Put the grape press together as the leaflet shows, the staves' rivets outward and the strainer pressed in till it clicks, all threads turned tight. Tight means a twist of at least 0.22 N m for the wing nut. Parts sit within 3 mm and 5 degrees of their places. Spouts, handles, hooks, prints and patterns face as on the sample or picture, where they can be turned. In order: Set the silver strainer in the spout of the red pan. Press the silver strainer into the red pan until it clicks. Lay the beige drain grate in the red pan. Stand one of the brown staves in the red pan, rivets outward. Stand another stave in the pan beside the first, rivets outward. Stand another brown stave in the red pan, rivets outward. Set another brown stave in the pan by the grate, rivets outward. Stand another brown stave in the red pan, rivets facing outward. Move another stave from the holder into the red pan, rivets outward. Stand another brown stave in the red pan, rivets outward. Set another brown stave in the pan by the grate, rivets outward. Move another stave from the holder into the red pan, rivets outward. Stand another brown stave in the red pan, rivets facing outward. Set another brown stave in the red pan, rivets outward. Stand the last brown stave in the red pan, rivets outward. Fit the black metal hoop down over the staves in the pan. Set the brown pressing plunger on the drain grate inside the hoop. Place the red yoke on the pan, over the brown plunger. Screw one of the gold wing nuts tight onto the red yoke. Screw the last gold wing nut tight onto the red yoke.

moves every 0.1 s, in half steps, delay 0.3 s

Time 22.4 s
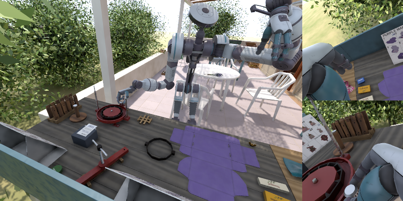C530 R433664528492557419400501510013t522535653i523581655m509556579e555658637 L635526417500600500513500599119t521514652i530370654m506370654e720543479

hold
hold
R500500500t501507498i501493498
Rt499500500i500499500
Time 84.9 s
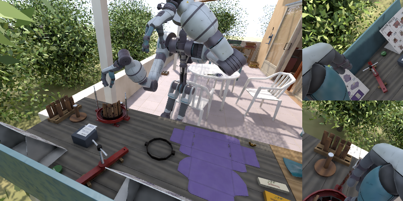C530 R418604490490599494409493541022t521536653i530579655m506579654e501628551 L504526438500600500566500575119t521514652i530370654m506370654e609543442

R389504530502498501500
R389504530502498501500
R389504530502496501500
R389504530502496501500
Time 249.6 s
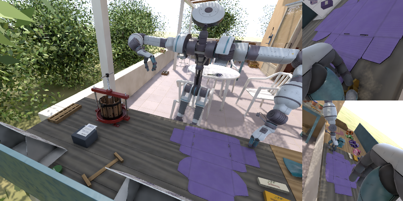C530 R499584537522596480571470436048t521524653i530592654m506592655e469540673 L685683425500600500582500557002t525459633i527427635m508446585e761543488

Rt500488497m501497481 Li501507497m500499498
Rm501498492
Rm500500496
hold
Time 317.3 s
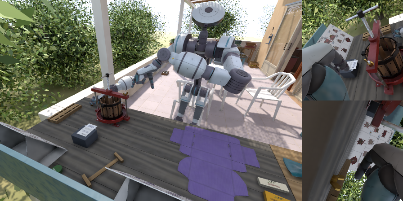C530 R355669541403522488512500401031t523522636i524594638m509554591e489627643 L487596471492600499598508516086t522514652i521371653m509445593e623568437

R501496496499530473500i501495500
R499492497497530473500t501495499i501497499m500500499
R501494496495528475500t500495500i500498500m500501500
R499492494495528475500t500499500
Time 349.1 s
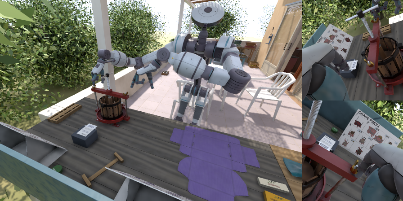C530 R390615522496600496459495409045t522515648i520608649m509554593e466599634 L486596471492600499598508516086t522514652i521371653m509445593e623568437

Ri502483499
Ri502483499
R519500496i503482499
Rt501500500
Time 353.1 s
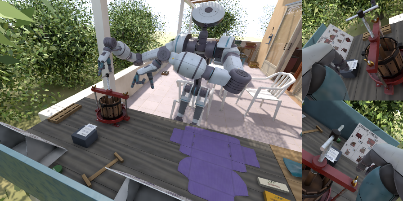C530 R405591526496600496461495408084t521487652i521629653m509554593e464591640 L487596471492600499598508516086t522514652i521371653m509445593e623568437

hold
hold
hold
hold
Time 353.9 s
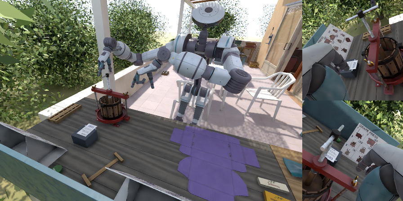C530 R405591526496600496461495408084t521487652i521629653m509554593e464591640 L487596471492600499598509516086t522514652i521371653m509445593e623568437

hold
hold
hold
hold
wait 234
done
